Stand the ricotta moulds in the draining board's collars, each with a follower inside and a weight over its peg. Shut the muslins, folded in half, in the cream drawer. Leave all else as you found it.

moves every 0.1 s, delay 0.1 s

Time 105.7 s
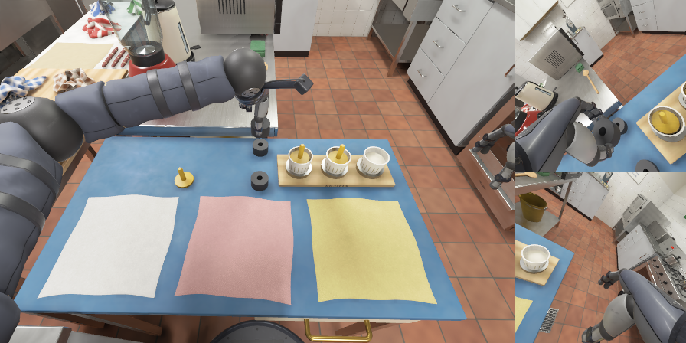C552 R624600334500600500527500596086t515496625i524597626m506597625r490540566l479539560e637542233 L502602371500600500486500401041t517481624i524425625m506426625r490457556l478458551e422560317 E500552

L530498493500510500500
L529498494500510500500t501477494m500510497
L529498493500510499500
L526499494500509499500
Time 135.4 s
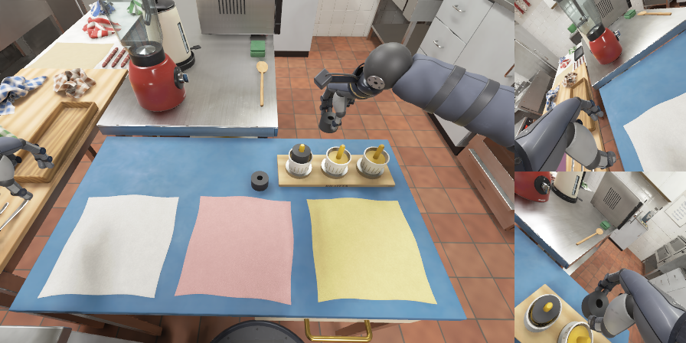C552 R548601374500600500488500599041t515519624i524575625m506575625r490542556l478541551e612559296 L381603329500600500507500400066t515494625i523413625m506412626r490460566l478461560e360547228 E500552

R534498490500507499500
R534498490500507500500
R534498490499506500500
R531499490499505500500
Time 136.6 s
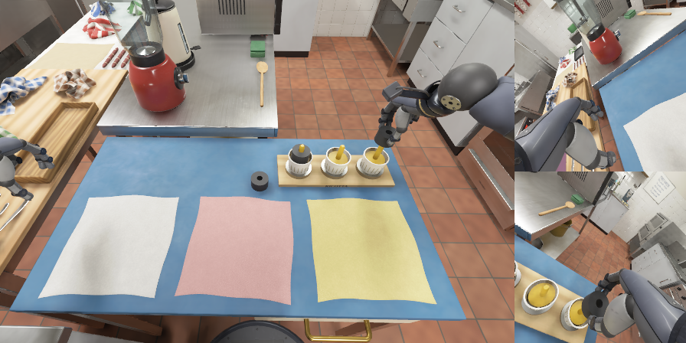C552 R582605364500600500509500600041t515519624i524575625m506575625r490542556l478541551e628558274 L381603329500600500507500400066t515494625i523413625m506412626r490460566l478461560e360547228 E500552

R499502500
hold
hold
hold
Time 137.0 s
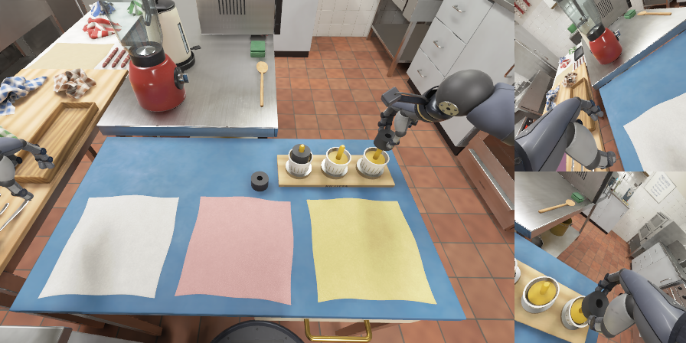C552 R582607364500600500509500600041t515519624i524575625m506575625r490542556l478541551e628558274 L381604329500600500507500400066t515494625i523413625m506412626r490460566l478461560e360547228 E500552

hold
R500500500
R500502500
R500503500
R500503499
R500503499
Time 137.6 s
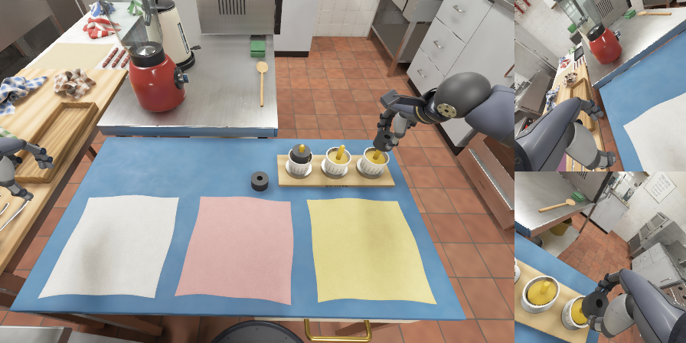C552 R582608364500600500509500600041t515519624i524575625m506575625r490542556l478541551e628559274 L381604329500600500507500400066t515494625i523413625m506412626r490460566l478461560e360547228 E500552

R500503499
R500503500
R500503500
R500505500
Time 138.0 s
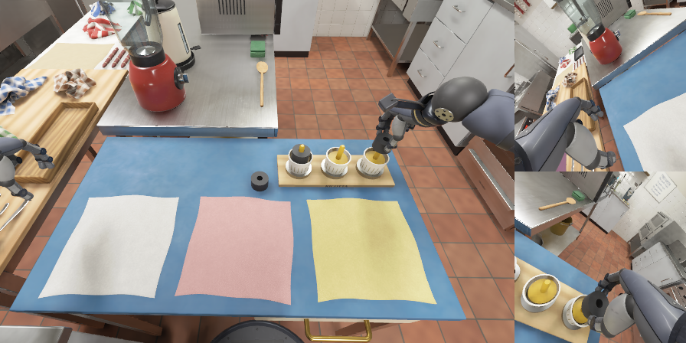C552 R582610364500600500509500600041t515519624i524575625m506575625r490542556l478541551e628559274 L381604329500600500507500400066t515494625i523413625m506412626r490460566l478461560e360547228 E500552

R499508499
R499510499
R500510499
R500509500
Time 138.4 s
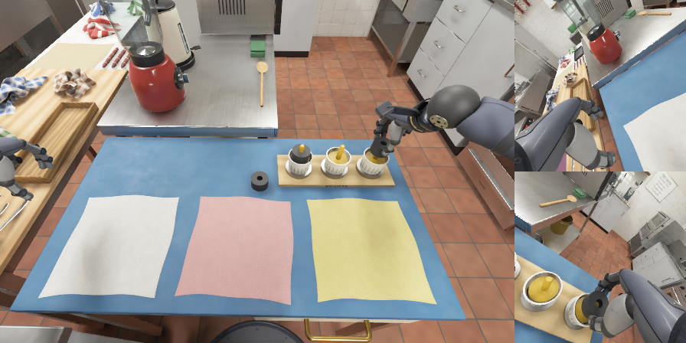C552 R582615364500600500509500600041t515519624i524575625m506575625r490542556l478541551e628561274 L381604329500600500507500400066t515494625i523413625m506412626r490460566l478461560e360547228 E500552

R500509500
R500510499
R500509499t503523495i498488498r500501499
R499506500
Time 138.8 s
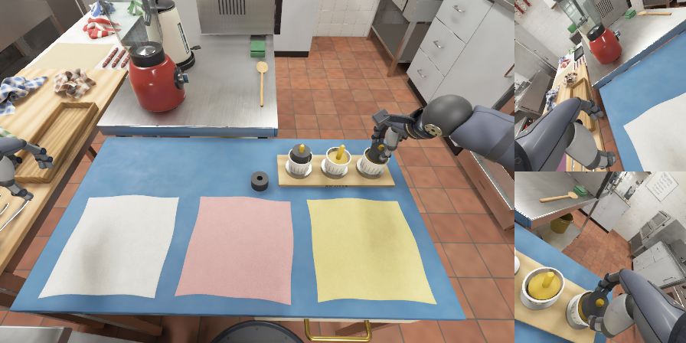C552 R582619364500600500509500600041t515519624i524575625m506575625r490542556l478541551e628562274 L381604329500600500507500400066t515494625i523413625m506412626r490460566l478461560e360547228 E500552

R499504500
hold
R500500499
hold
hold
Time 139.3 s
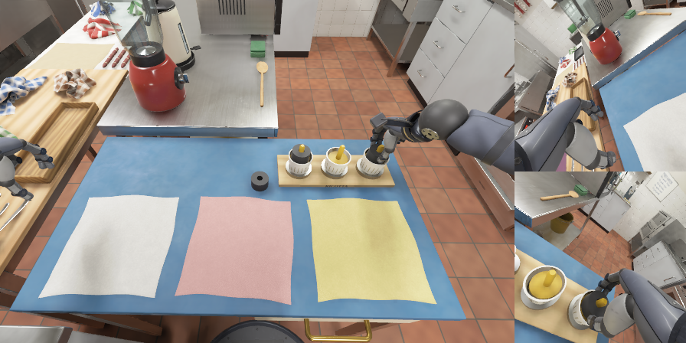C552 R582621364500600500509500600041t516519624i523575625m506575625r490543556l478541551e627563274 L381604329500600500507500400066t515494625i523413625m506412626r490460566l478461560e360547228 E500552

R501501500t501512498i499494499m500494499
Rt501500500i500499500m500499500
Rt500499500i500502500m500501500
Rt500498500i500503500m500503500
Rt500497500i500504500m500504500
Rt500492500i500507500m500508500r500499502l500499501
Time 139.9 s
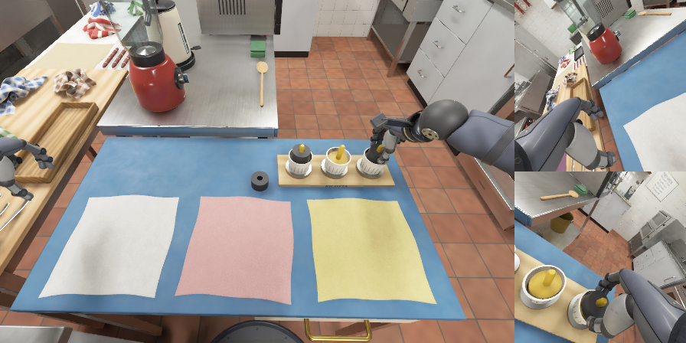C552 R582621364500600500509500600048t516515625i523578625m506578625r490543556l478541551e627563274 L381604329500600500507500400066t515494625i523413625m506412626r490460566l478461560e360547228 E500552

Rt499490500i500509500m500509500r500497503l501498505
Rt499493500r500498506
Rr500499504
Rl500500502
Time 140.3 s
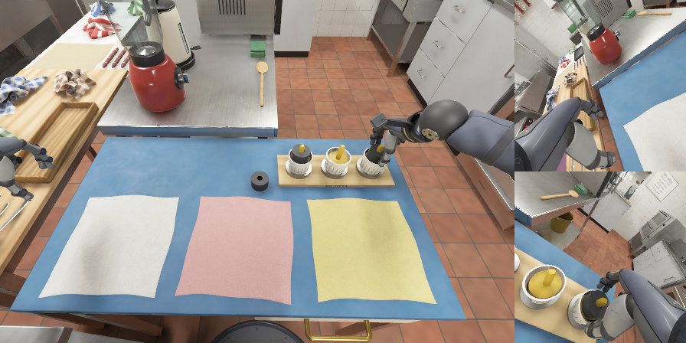C552 R582621364500600500509500600065t515507625i524586625m506587625r490540560l479539555e627563274 L381604329500600500507500400066t515494625i523413625m506412626r490460566l478461560e360547228 E500552

Rr500500502l500500502
Rr500500502
Rr500500502l500500502
Rr500500502
Rr500500502l501500502
R500496500r500500502
R500490500
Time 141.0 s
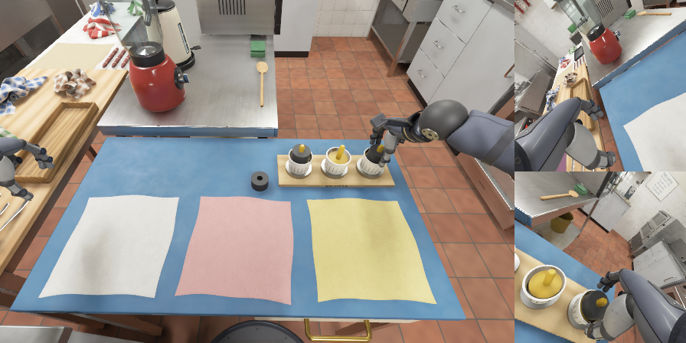C552 R582621364500600500509500600066t515506625i523587625m506587625r490540565l479539559e627563274 L381604329500600500507500400066t515494625i523413625m506412626r490460566l478461560e360547228 E500552

R500483500
R500477499e501490501
R494473498
R485473497500498500500
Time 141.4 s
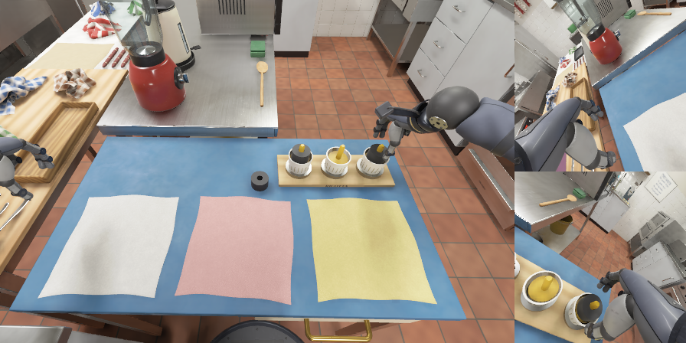C552 R582613364500600500510500600066t515506625i523587625m506587625r490540566l479539560e628560274 L381603329500600500507500400066t515494625i523413625m506412626r490460566l478461560e360547228 E500552

R475478495500496500500
R467485493500494500500
R462492492500493500500
R461497493500493500500
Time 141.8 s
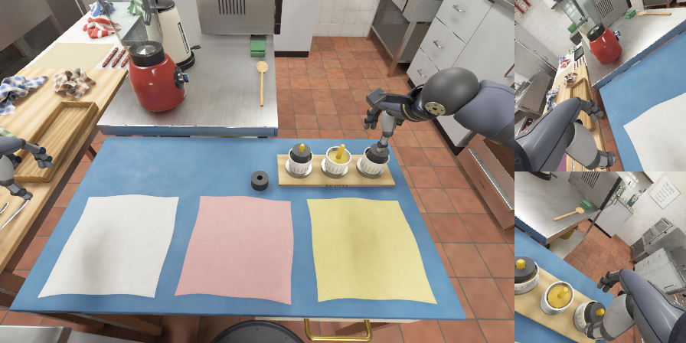C552 R570604361500600500503500600066t515506625i523587625m506587625r490540566l479539560e627558277 L381603329500600500507500400066t515494625i523413625m506412626r490460566l478461560e360547228 E500552

R460500493500493500500e488501518
R461501493500493500500e487499519
R461501494500493500500
R461501494500492500500
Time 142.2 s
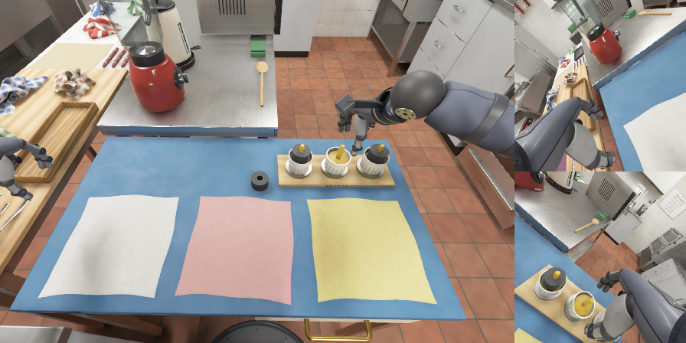C552 R554604359500600500493500600066t515506625i523587625m506587625r490540566l479539560e622559284 L381603329500600500507500400066t515494625i523413625m506412626r490460566l478461560e360547228 E500552

R462501494500492500500
R463503493500492500500
R462503494500492500500
R462503494500492500500
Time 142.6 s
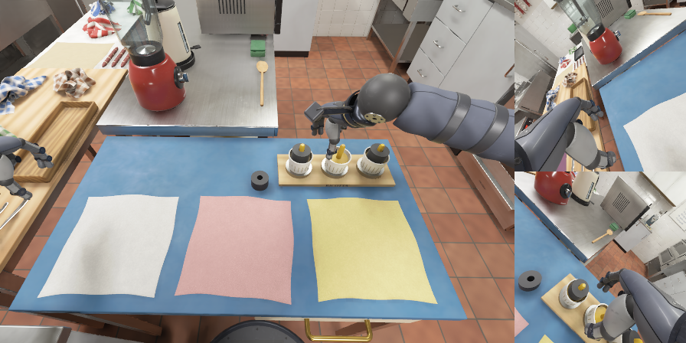C552 R535605356500600500479500598066t515506625i523587625m506587625r490540566l479539560e613561295 L381603329500600500507500400066t515494625i523413625m506412626r490460566l478461560e360547228 E500552

R462503495500492500500
R462504495500492500500e478502518
R462505495500492501500e477503517
R462507496500493501500e475504517
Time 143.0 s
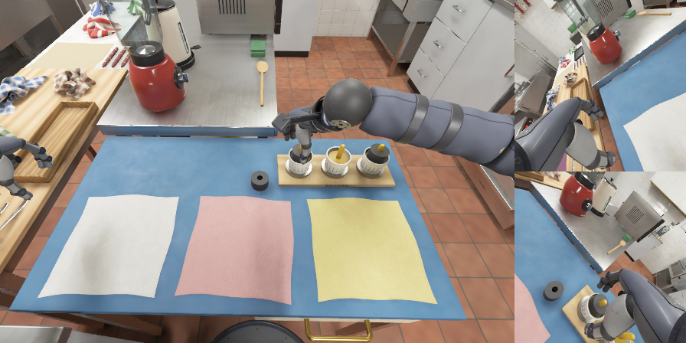C552 R521607354500600500469500595066t515506625i523587625m506587625r490540566l479539560e606563301 L381603329500600500507500400066t515494625i523413625m506412626r490460566l478461560e360547228 E500552

R463511496500493500500
R466515497500493500500
R471521497500494500500
R479526498500496500500
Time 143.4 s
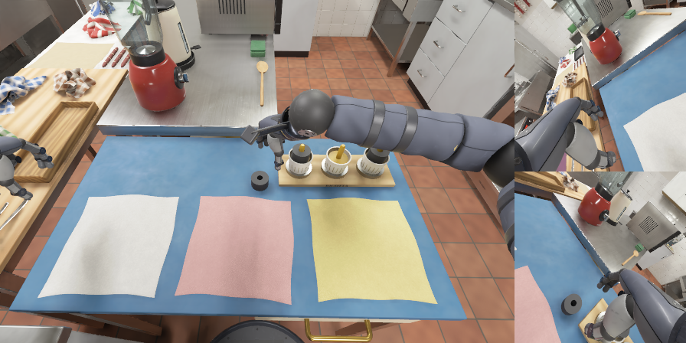C552 R506612353500600500460500592066t515506625i523587625m506587625r490540566l479539560e595565308 L381603329500600500507500400066t515494625i523413625m506412626r490460566l478461560e360547228 E500552

R487529499
R495529499500499501500
R499527500e499512497
R501525500
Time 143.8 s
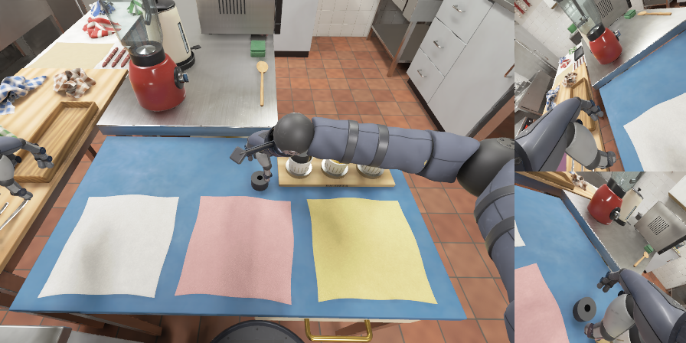C552 R501624352500600500457500590066t515506625i523587625m506587625r490540566l479539560e590572309 L381603329500600500507500400066t515494625i523413625m506412626r490460566l478461560e360547228 E500552

R500522500
R500519500
R500515500
R501512500
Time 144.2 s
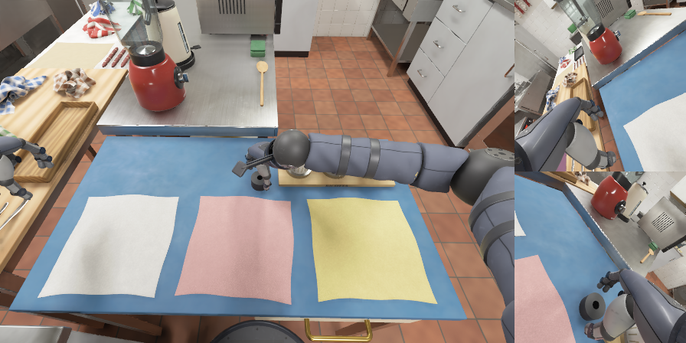C552 R501633352500600500457500590066t515506625i523587625m506587625r490540566l479539560e589576307 L381603329500600500507500400066t515494625i523413625m506412626r490460566l478461560e360547228 E500552

R501507500
R500503499
hold
hold
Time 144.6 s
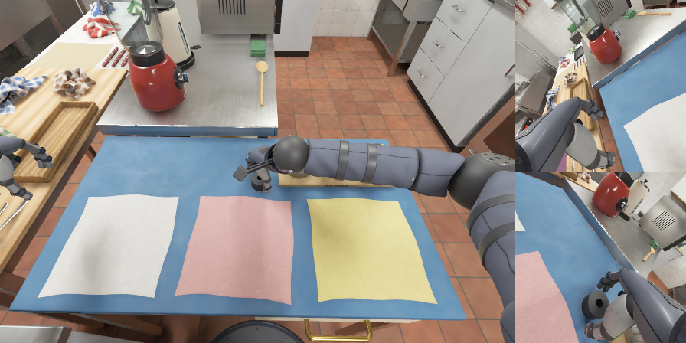C552 R501636352500600500457500590066t515506625i523587625m506587625r490540566l479539560e589578307 L381603329500600500507500400066t515494625i523413625m506412626r490460566l478461560e360547228 E500552

hold
Rt500504500i500495500m500495500
hold
Rt500504500i500495500m500495500
Rt500503500i500495500m500495500
Rt500504500i500495500m500495500
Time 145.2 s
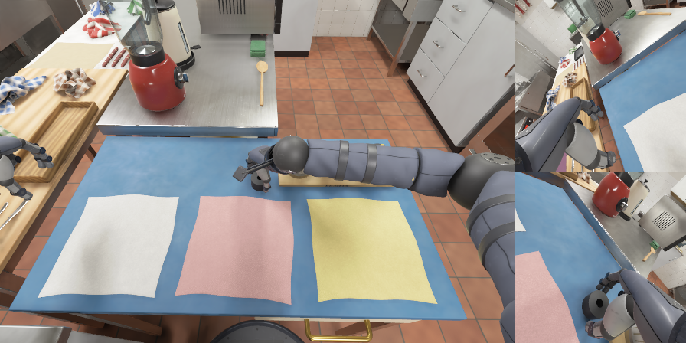C552 R501636352500600500457500590058t515509625i523582625m506582625r490540566l479539560e589578307 L381603329500600500507500400066t515494625i523413625m506412626r490460566l478461560e360547228 E500552

Ri500495500m500495500
Rt500504500i500495500m500495500
Rt500504500i500495500m500499500
Rt500504500i500500499
